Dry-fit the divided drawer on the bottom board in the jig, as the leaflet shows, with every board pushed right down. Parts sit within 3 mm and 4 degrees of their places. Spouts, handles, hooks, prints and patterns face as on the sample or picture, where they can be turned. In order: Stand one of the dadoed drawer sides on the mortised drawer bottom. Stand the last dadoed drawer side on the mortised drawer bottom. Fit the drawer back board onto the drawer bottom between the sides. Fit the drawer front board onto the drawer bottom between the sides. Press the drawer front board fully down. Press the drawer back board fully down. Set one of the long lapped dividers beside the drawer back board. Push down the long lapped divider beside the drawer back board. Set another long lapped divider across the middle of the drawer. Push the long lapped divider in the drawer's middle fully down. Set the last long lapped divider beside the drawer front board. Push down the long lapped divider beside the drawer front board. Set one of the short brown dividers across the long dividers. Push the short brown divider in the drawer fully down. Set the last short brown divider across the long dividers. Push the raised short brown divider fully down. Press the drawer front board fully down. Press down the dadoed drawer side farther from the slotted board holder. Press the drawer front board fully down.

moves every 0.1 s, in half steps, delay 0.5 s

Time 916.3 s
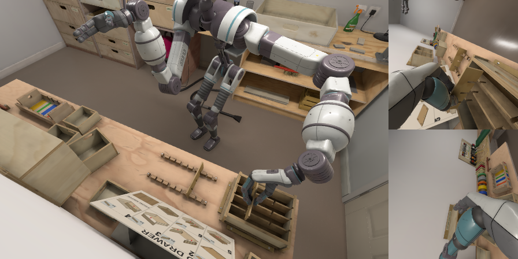C551 R406577434497492400405531501119t521486652i530630654m506630655e466684492 L562677308473582450588500453000t522452653i530431655m506432654e647606415

L500500502500498500500
L498502502
L498506500
L500512500
L500514500
L500512500
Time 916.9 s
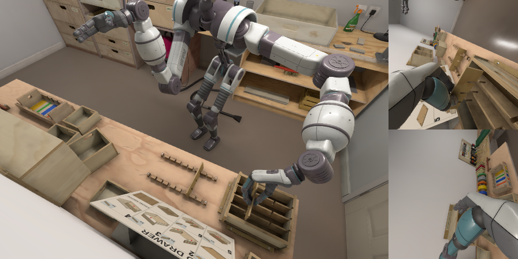C551 R406577434497492400405531501119t521486652i530630654m506630655e466684492 L562677308473582450588500453000t522452653i530431655m506432654e647606415

hold
hold
hold
hold
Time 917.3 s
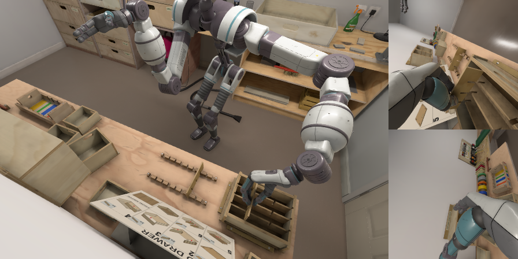C551 R406577434497492400405531501119t521486652i530630654m506630655e466684492 L561679308473582450588500453000t522452653i530431655m506432654e647606415

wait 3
L500508500
L502516500500500502500
L502520500
L502518500
L500510500
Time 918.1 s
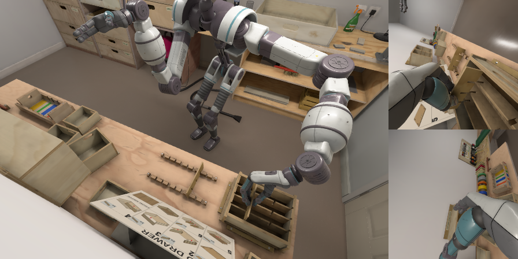C551 R406577434497492400405531501119t521486652i530630654m506630655e466684492 L561680308473582450588500453000t522452653i530431655m506432654e647606415

hold
hold
hold
hold
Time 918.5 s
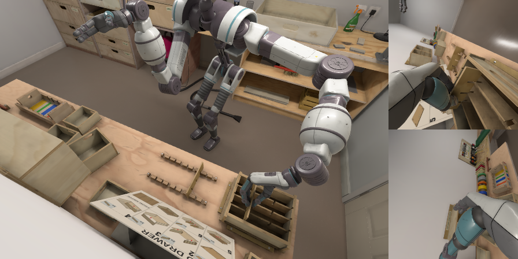C551 R406577434497492400405531501119t521486652i530630654m506630655e466684492 L561683308473582450588501453000t521452653i530431655m506431654e646607415

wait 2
L502516502498500502500
L502532502496498504500
L502540500
L502538500t503483495m500508496
L500524502
hold
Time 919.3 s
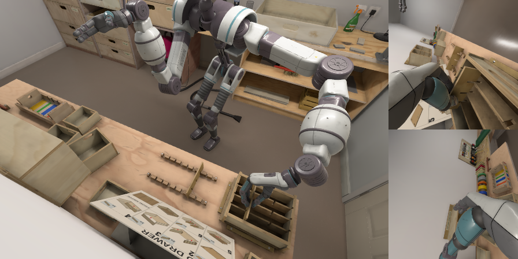C551 R406577434497492400405531501119t521486652i530630654m506630655e466684492 L561684308472582450588501453000t521452653i530431655m506431654e646607415

hold
hold
hold
hold
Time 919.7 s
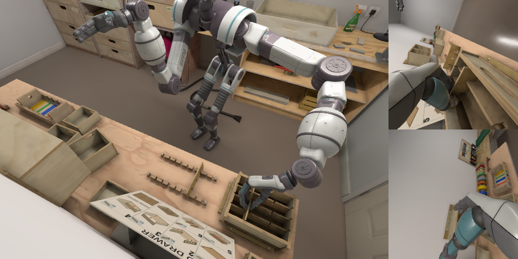C551 R406577434497492400405531501119t521486652i530630654m506630655e466684492 L562691308472581448589502454000t521452653i530432655m506431655e646608414

hold
Lt502491497i500506498m500504498
Lt499500500i500501500m500501500
Lt500501500i500499500m500499500
hold
Lt500500499i500499500m500499500
Lt500501500i500499500m500499500
Lt500505500i500495500m500495500
Lt500507499i500493499m500495499
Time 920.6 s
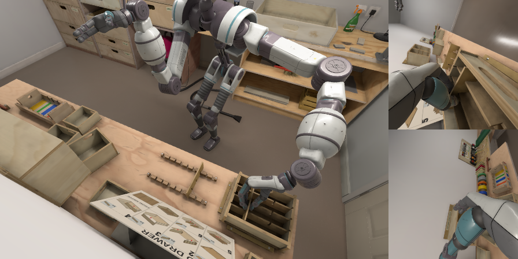C551 R406577434497492400405531501119t521486652i530630654m506630655e466684492 L562691308472581448589502454003t521454654i530431655m506430655e645609414

Lt500504500i500493500
Li500494500m500499500
L500502500
Li500498500
Lt500499500
L500500500i500500501
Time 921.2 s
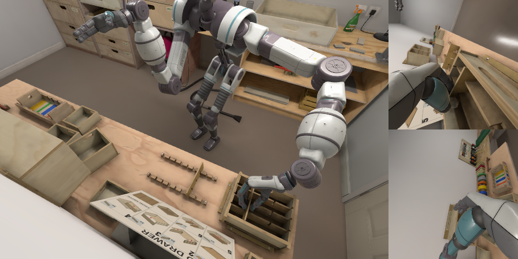C551 R406577434497492400405531501119t521486652i530630654m506630655e466684492 L562691308472581448589502454012t521458653i530427654m506426655e646609414

L500494500
L500484500i500501501
L500472500i500502500
L500462500i500503500
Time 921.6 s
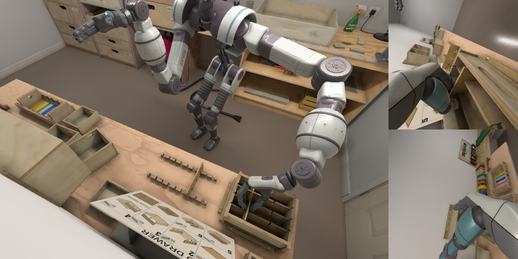C551 R406577434497492400405531501119t521486652i530630654m506630655e466684492 L562691308472581448589502454016t521460654i530422654m506425655e645609414

L500462500t500495500i500505500m500504500
L500468500t500494500i500507500m500505500
L500480498t500494500i500507500m500506500
L500492494500498498500t500494499i500508499m500506499
L503498490t500494499i500506499m500506499
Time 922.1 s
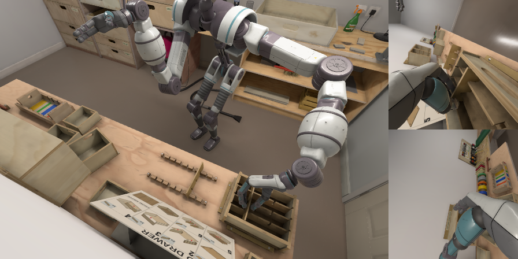C551 R406577434497492400405531501119t521486652i530630654m506630655e466684492 L562688308472581448589502454015t521459654i530423655m506425655e646608415

L503500490502498498500t500497499m500501500
L500506494502498498500t501493498i500505498m500501499
L500516496500498498500t502487496i500509497m500503499
L500522498i499509497
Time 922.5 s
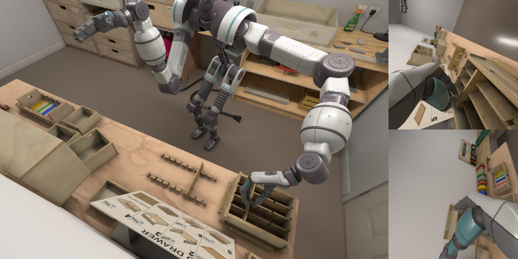C551 R406577434497492400405531501119t521486652i530630654m506630655e466684492 L562681308472581448589502454004t521454654i530430655m506430655e647606416

L500526500t501496499i499504499m501500500
L500528500t501499500i500503499m500499501
L500528498
L500520498t501498499i500503499
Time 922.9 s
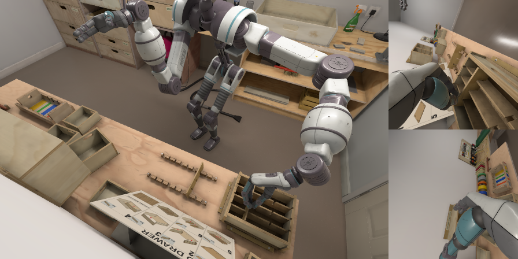C551 R406577434497492400405531501119t521486652i530630654m506630655e466684492 L562682307474582449590501456000t521450653i530435655m506434654e646607415

L500512500
hold
Lt501498499
hold
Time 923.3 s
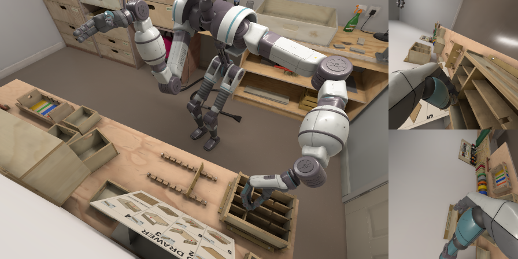C551 R406577435497492400405531501119t521486652i530630654m506630655e466684492 L562686306474582448590500456000t521449653i530435655m506435654e645608414

hold
L500488498
L500468498
L490444503i500502499
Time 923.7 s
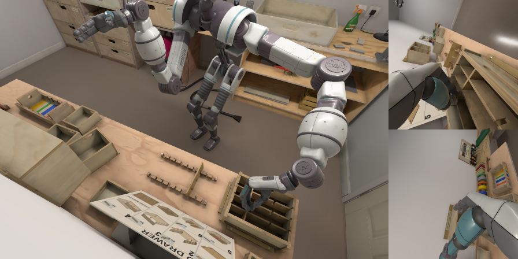C551 R406577435497492400405531501119t521486652i530630654m506630655e466684492 L562688307474582448590500456000t521450653i530435655m506435654e645609414

L475434513
L446452529t500501500i500498500m500497500
L422478540t500506500i500493500m500493500
L411496545t500510500i500487501m500491500
L409500545i500491500m500493500
L410500545502498502500
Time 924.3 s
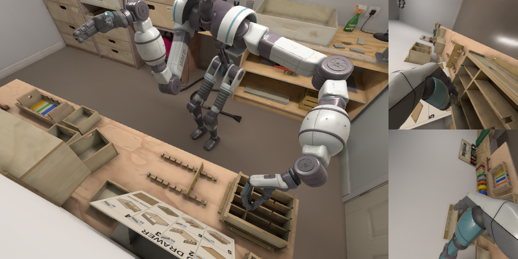C551 R406577434497492400405531501119t521486652i530630654m506630655e466684492 L561682307475582448590500456000t521450653i530435655m506435654e646607415

L411500547
L411498547t501500501i500501500
L411500547
L411502545
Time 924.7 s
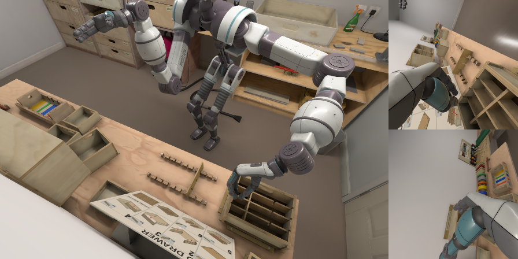C551 R406577434497492400405531501119t521486652i530630654m506630655e466684492 L546676314475582448590500456006t521455653i530429655m506429654e646606415

L416508544
L432526536500500500500e473522481
L451544525
L473544513
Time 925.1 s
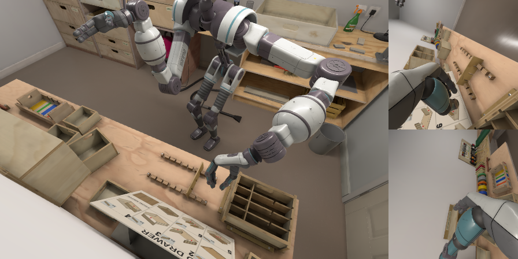C551 R406577434497492400405531501119t521486652i530630654m506630655e466684492 L527675325475582448590500457015t521460653i530424655m506425654e643609412

L492540506
L500522502
hold
L500500500
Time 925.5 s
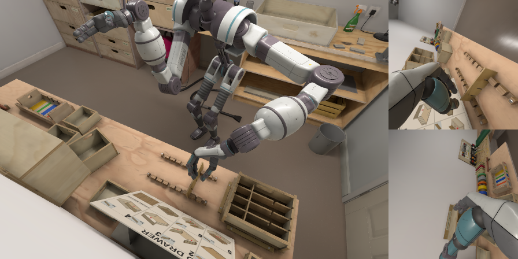C551 R405577434497492400405531501119t521486652i530630654m506630655e466684492 L509678334475582449590500457014t521459653i530425655m506425654e637615408

hold
hold
hold
L498506502
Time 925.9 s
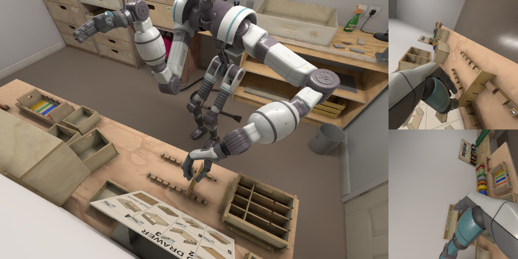C551 R406577434497492400405531501119t521486652i530630654m506630655e466684492 L505686336475582449590500457014t521459653i530425655m506425654e635618406

L498514502500502500500
L496518502500504500500
L496518502
L498526502
L500534502
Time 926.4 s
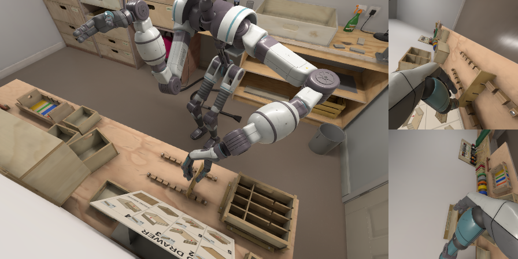C551 R406577434497492400405531501119t521486652i530630654m506630655e466684492 L505686336475582448590501457014t521459653i530425655m506425654e635618406

L500538502
L500534500
L500520500
L500506500
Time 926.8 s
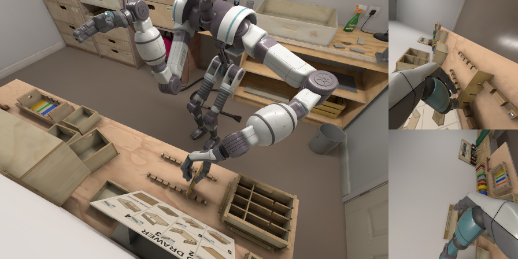C551 R406577434497492400405531501119t521486652i530630654m506630655e466684492 L505690336474582449590501456014t521459653i530425655m506425654e634619406

hold
hold
Lt500496500i500504500m500503500
Lt500494500i500505500m500505500
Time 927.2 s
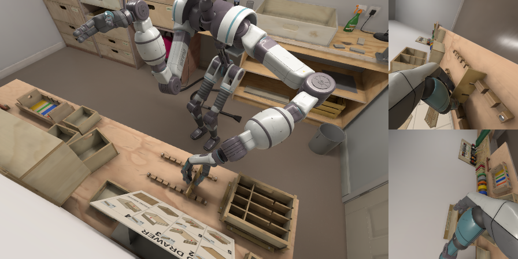C551 R406577434497492400405531501119t521486652i530630654m506630655e466684492 L505698336474582449590501456014t521459653i530425655m506425654e633622406

Lt500494500i500505500
Lt500494500i500506500m500505500
Lt500500499i500506500m500505500
Lt500496498i500502499m500501499
Lt501488496i500505497m500502498
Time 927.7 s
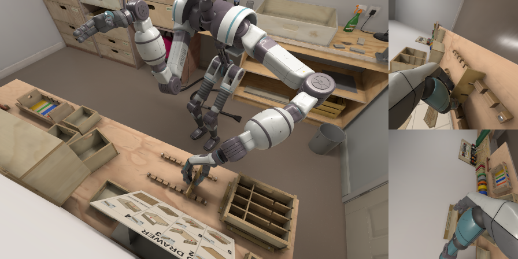C551 R406577434497492400405531501119t521486652i530630654m506630655e466684492 L505698336474582449590501456010t521458654i530427655m506426654e633622406

Lt502480494i499507496m500502498
Lt502480494i499509496m501505498
Lt502482494
Li500510496
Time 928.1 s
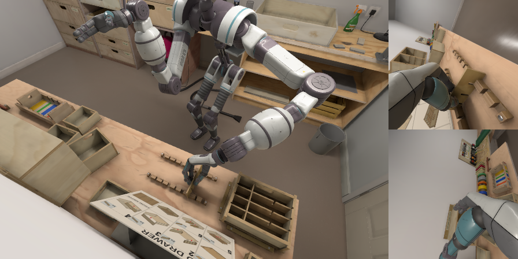C551 R406577434497492400405531501119t521486652i530630654m506630655e466684492 L505698336474582449590501456003t521456654i530433655m506431655e633622406

hold
hold
L498482500
L498460500
L500436500
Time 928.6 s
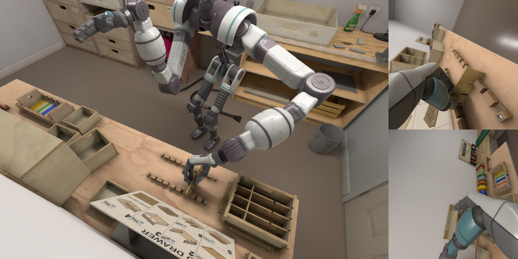C551 R406577434497492400405531501119t521486652i530630654m506630655e466684492 L505698336474582449590500456001t521453653i530432654m506430654e633622406

L502422500
L504406498
L510406495
L537428482
L566458467500502500500
L584482458
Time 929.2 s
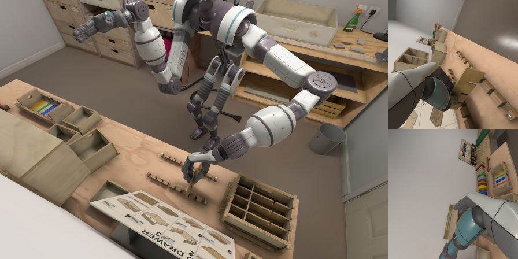C551 R405577434497492400405531501119t521486652i530630654m506630655e466684492 L504690336474582449590501456001t521452653i530432654m506430654e634620406

L591496455500502500500
L593500453
L591502455
L591500455500502498500
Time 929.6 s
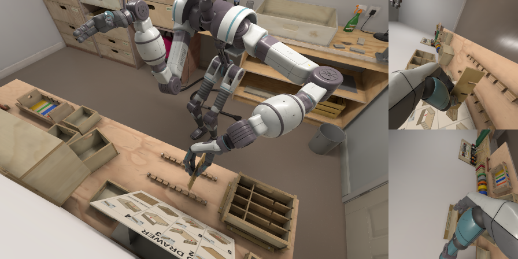C551 R405577434497492400405531501119t521486652i530630654m506630655e466684492 L508672335474582449590500456001t521452653i530432654m506430654e637614408

L593500455
L591500455
L591502455m500506497
L593502455e508500504
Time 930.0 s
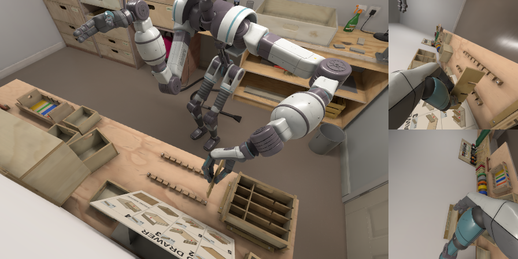C551 R406577434497492400405531501119t521486652i530630654m506630655e466684492 L527669325473582449589500454001t521452653i530432654m506430654e644608413

L590502457500502498500e504504502
L588500457e498506496
L589500455e496506496
L582508458500500498500
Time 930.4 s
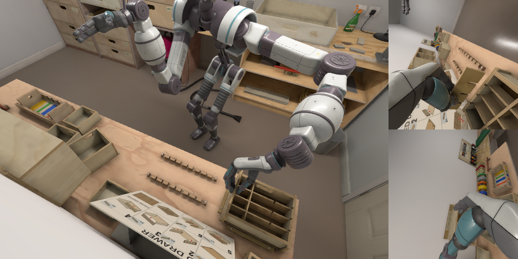C551 R406577434497492400405531501119t521486652i530630654m506630655e466684492 L547669315473582449588500453001t521452653i530432654m506430654e647604416

L572512464
L545522478
L520528491
L504520496
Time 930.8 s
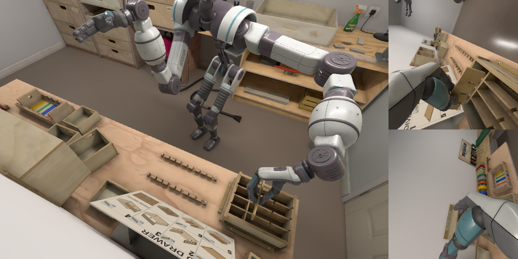C551 R406576434497492400405531501119t521486652i530630654m506630655e466684492 L567669306473582450588500452001t522452653i530432654m506431654e648604416

hold
L500500502
hold
hold
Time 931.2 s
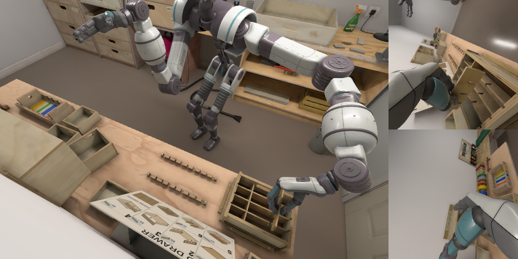C551 R406577434497492400405531501119t521486652i530630654m506630655e466684492 L583672298472582450588500452001t522452653i530432654m506431654e646607415

hold
hold
L500502498502500504500
L500504498504498506500
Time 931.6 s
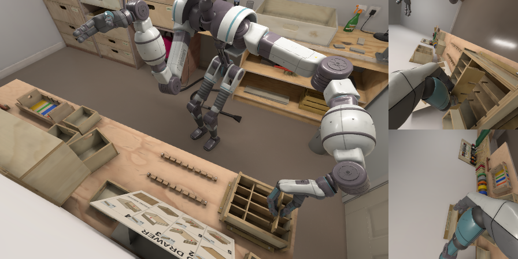C551 R405577434497492400405531501119t521486652i530630654m506630655e466684492 L583674298473582450588499452001t522452653i530432654m506431654e645608414

L500508498504498508500
L502508498503498510500
L502506500503496510500
L500504500504496508500
L500502500
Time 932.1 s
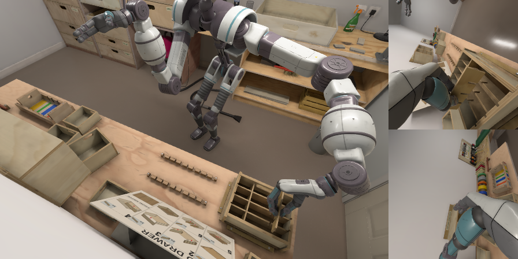C551 R406577434497492400405531501119t521486652i530630654m506630655e466684492 L583674298472582450588500452001t522452653i530432654m506431654e645608414

hold
hold
hold
hold
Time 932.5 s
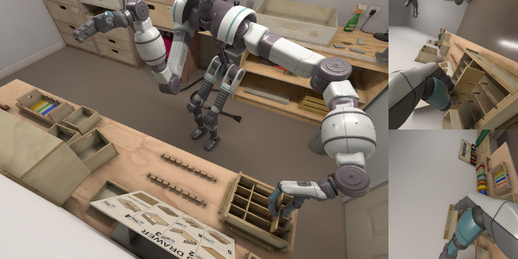C551 R406577434497492400405531501119t521486652i530630654m506630655e466684492 L583676298468581452589508454001t522452653i530432654m506431654e645609414

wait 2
L500504500502500500500
L500508500
L498510500
L500512500
L500512500
L500512500
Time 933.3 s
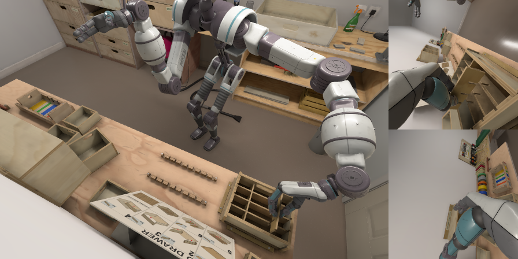C551 R406577434497492400405531501119t521486652i530630654m506630655e466684492 L583676298467581452589510455001t522452653i530432654m506431654e644609413

hold
hold
hold
hold
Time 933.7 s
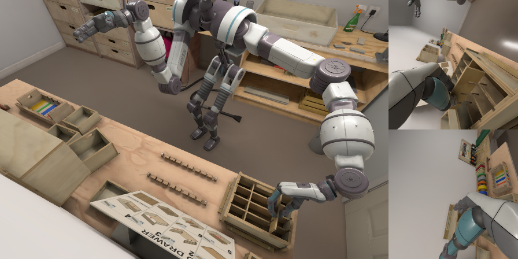C551 R406577434497492400405531501119t521486652i530630654m506630655e466684492 L583678298467582453589510455001t522452653i530432654m506431654e644610413

hold
hold
hold
L500508500
L500516500498500500500
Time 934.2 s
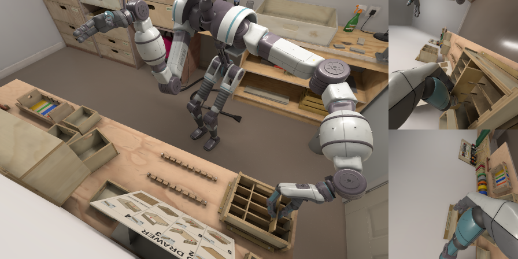C551 R406577434497492400405531501119t521486652i530630654m506630655e466684492 L583680298467582453589510455001t522452653i530432654m506431654e643610413

L500520500
L500516500
L500510500
hold
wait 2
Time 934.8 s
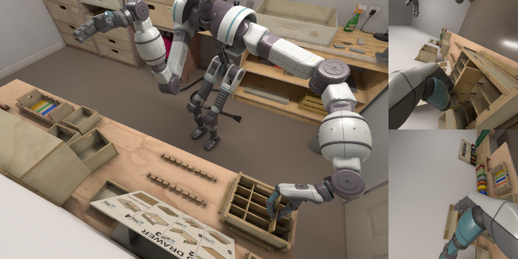C551 R406577434497492400405531501119t521486652i530630654m506630655e466684492 L583682298467581452589510455001t522452653i530432654m506430654e643610413

L500502500
hold
hold
hold
L500516500
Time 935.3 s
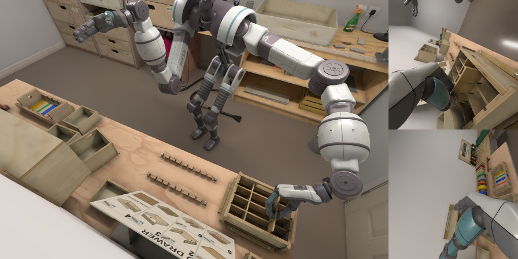C551 R406577434497492400405531501119t521486652i530630654m506630655e466684492 L583684298467581452589510455001t522452653i530432654m506431654e643611412

L500532500
L500538500
L500534500
L500520500
Li500509497m500507497
hold
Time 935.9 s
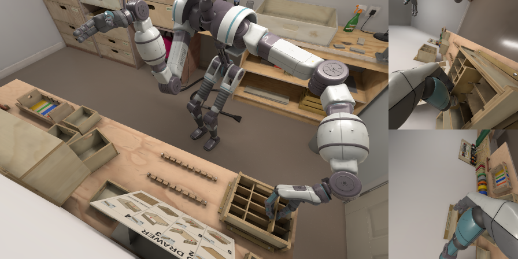C551 R406577435497492400405531501119t521486652i530630654m506630655e466684492 L583686298467581452589510455001t521452653i530432654m506430654e643611412

hold
hold
hold
hold
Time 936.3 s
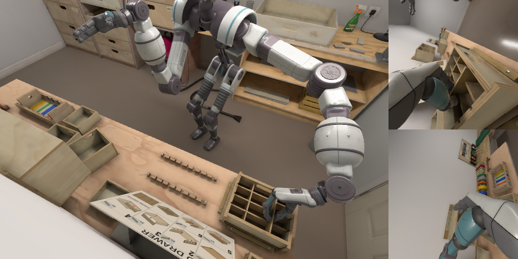C551 R406577434497492400405531501119t521486652i530630654m506630655e466684492 L583692298467581452589510455001t521453653i530432654m506431654e641614411

Lt501492497i499505498m500503498
Lt499500500i500501500m500501500
Lt500501500i500499500m500499500
hold
L500502500t500500499i500499500m500499500
Li500498500m500498500
Lt500504500i500494500m500495500
Lt500505500i500493500
Lt500504500i500493500m500498500
Lt500501500
hold
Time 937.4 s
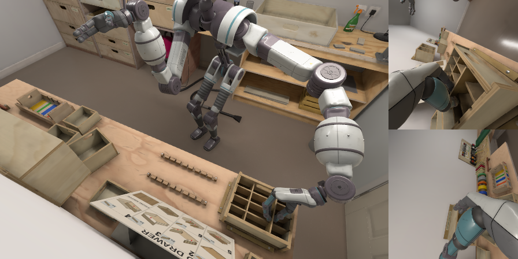C551 R406577434497492400405531501119t521486652i530630654m506630655e466684492 L583692298467581452589510455005t521455653i530431655m506429654e641614411

Li499499500
hold
Li500501500
L500488500i500502500
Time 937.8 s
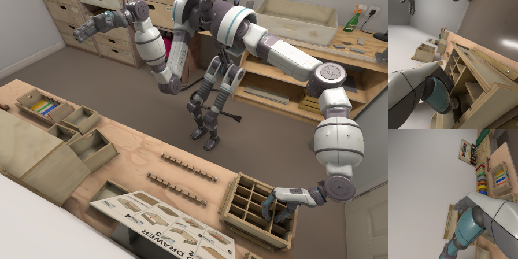C551 R406577434497492400405531501119t521486652i530630654m506630655e466684492 L583692298467581452589510455014t521459653i530424654m505425654e641614411

L500470500
L500458500t500497500m500503500
L500458500t500496500i500504500m500505500
L500468498498500496500t500496500
L502484494496500492500t500496500i500504500m500505500
L502496492495500490500t500496500i500504500m500505500
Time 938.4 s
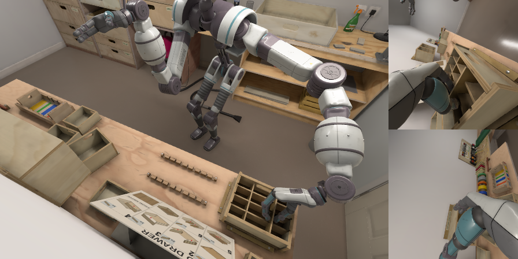C551 R406577434497492400405531501119t521486652i530630654m506630655e466684492 L583691298467581452589510455015t521459653i530423654m506425654e642613411

L503502490495498490500t500496500i500504500m500505500
L502506494496498492500t500496500i500504500
L500514498t500496500i500505500
L500522500t500501500i500501500
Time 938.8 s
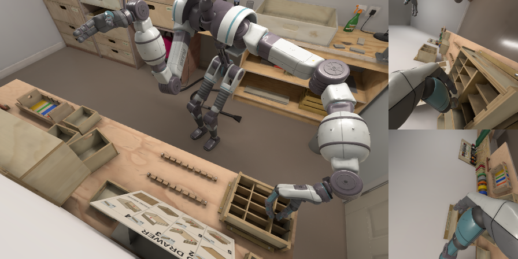C551 R406577434497492400405531501119t521486652i530630654m506630655e466684492 L583683298468581452589508455007t521456653i530427654m506429654e644610413

L500526498t500496499i500503499m500502500
L500526498t501489496i500506497m501504498
L500524500t502483494i500510496m501505497
L500518500t501488496i500508497m500504498
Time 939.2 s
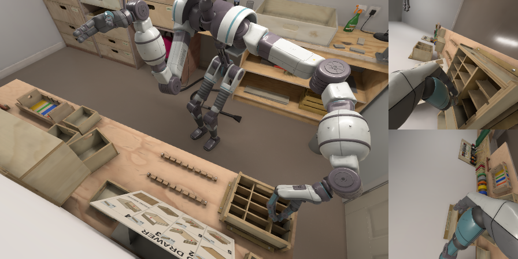C551 R406577434497492400405531501119t521486652i530630654m506630655e466684492 L584683296474582449590500455000t522451653i530432654m506435654e644610413

L500510498t501496499i500503499m500501500
Lt501500500i500501500m500500501
Lt500500499
Lt500499499i500501500
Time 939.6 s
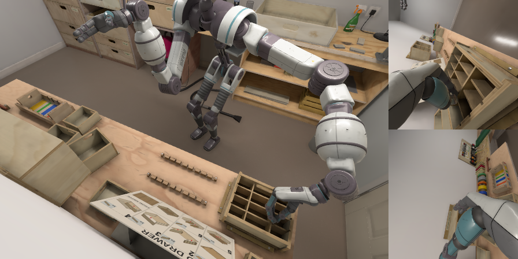C551 R406577434497492400405531501119t521486652i530630654m506630655e466684492 L584687296474582449589500455000t521448653i530434654m506437654e643611412

hold
hold
L500490498
L500468500
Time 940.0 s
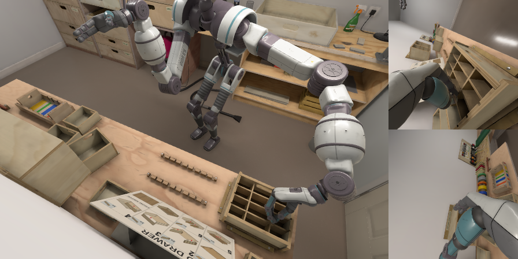C551 R405576435497492400405531501119t521486652i530630654m506630655e466684492 L584689296474582449590500456000t521448653i530434654m506438654e642612412

L496450508500490500500m500499500
L493448522500478500500
L488464533498470500500e548446545
L486486537500464500500t500497500e544450546
L484500537500462500500e536452542
